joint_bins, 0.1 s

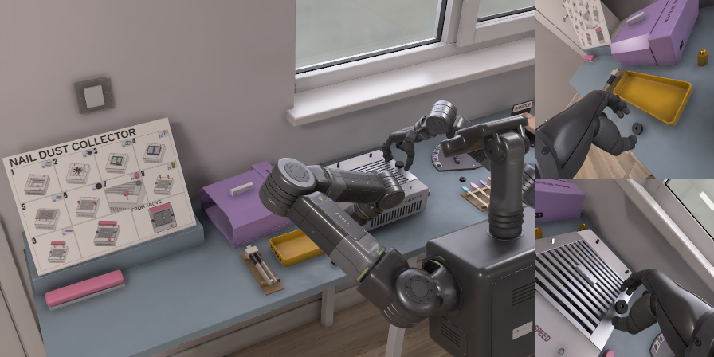R joints 82 32 -44 92 51 -87 25, 652 -171 108, 3 1 -100, 96 27 3, 50, tips 15 14 125, 24 79 126, 6 80 125, -10 41 66, -21 40 59. L joints 132 26 -116 123 86 -99 152, 449 156 61, 0 0 -100, -49 -87 0, 42, tips 15 -19 124, 24 -75 125, 7 -76 125, -10 -40 66, -21 -38 59. Torso joints 127. Base. Camera -550 809 1099, 75 -34 -57, -43 -90 -2

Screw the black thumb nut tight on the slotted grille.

130 124 126 124 125 129 128 133 128 128 128 128 128 128 128 128 128 128 128 128 128 128 128 128 128 128 128 128 128 128 111 128 128 128 128 128 128 128 128 128 128 128 128 128 128 128 128 128 128 128
